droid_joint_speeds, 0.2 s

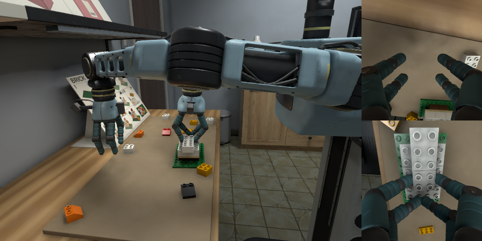R joints 101 11 -97 101 -84 82 -97, 392 42 882, 6 1 -100, 99 11 6, 26, tips 18 -18 129, 19 25 131, -19 5 125, -19 -6 126. L joints 101 21 -106 57 -75 86 -44, 601 159 895, 0 0 -100, 19 -98 0, 46, tips 18 31 131, 19 -31 131, -19 -31 131, -19 31 131. Torso joints 597. Base. Camera 285 691 1157, 19 -93 -32, -98 -19 -4

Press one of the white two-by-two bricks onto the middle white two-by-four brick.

[0.09, 0.04, 0.11, 0.01, 0.10, 0.09, -0.03, 0.70, 0.000, -0.026, 0.002, 0.000, 0.026, 0.000, 0.000, 0.021, 0.003, 0.000, -0.021, 0.003, 0.01, 0.02, 0.00, 0.04, 0.00, -0.01, 0.02, 0.59, 0.000, 0.000, 0.000, 0.000, 0.000, 0.000, 0.000, 0.000, 0.000, 0.000, 0.000, 0.000, 0.002, 0.000, 0.000, 0.00]
